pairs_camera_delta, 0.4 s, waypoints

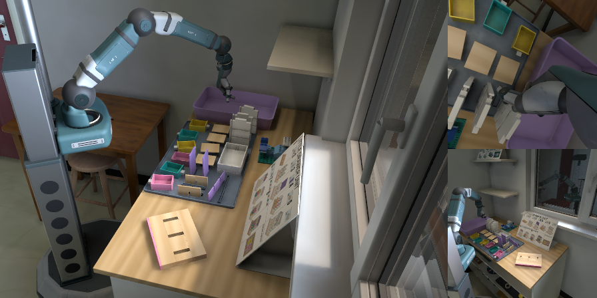R 45 -234 1658, 61 76 22, -59 25 77, 0, tips 59 51 113, 21 47 121, 5 40 64. Base. Camera 948, 5 -82 -56

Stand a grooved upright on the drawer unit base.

position x=+82 y=+9 z=+46 rotation rx=+1.0 ry=+3.0 rz=+0.8 thumb thumb_x=+0 thumb_y=-1 thumb_z=+0 index index_x=+0 index_y=+0 index_z=+0 middle middle_x=+0 middle_y=+0 middle_z=+0 | base forward=+0 left=+0 turn_left=+0.0
